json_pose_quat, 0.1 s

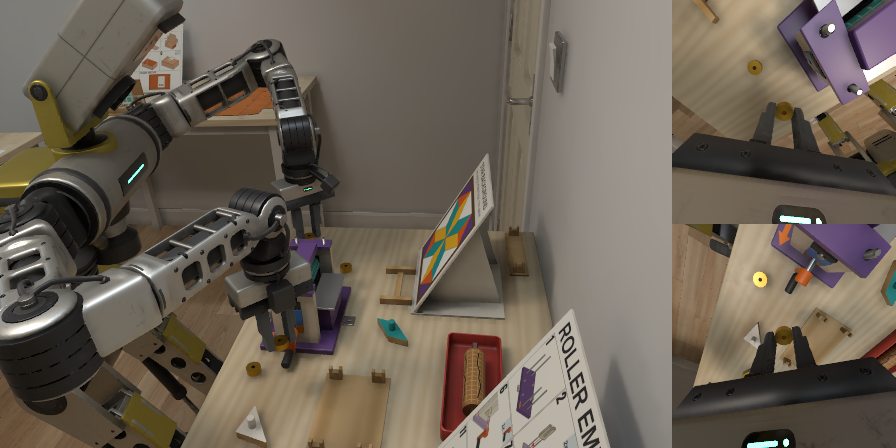R 371 -228 913, 0 0 -100, 82 58 0, 24. L 382 97 899, 0 0 -100, -85 -53 0, 24. Base. Camera 535 -863 1456, -9 87 -49, 100 5 -8
{"right": {"position": [0.371, -0.228, 0.913], "rotation": [0.001, -0.461, -0.888, -0.002], "gripper": 0.024}, "left": {"position": [0.382, 0.097, 0.899], "rotation": [0.001, 0.874, -0.486, 0.000], "gripper": 0.024}, "base": [0.000, 0.000, 0.000]}

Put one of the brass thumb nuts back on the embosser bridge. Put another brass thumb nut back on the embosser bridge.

{"right": {"position": [0.377, -0.207, 0.943], "rotation": [-0.001, -0.236, -0.972, 0.002], "gripper": 0.000}, "left": {"position": [0.381, 0.087, 0.934], "rotation": [0.001, 0.967, -0.256, 0.000], "gripper": 0.000}}
